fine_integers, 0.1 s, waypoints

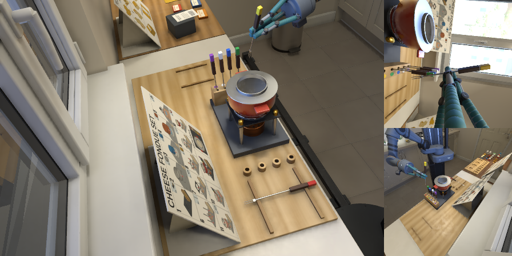R 509 -277 1111, 76 62 -20, -37 66 66, 8. Base. Camera 487 617 1662, 20 -65 -73, -98 -16 -13
50887,-27695,111114,477,18883,10107,753,0,0,0

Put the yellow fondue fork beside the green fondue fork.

52731,-29348,106274,3267,18365,10321,0,2,17,-6
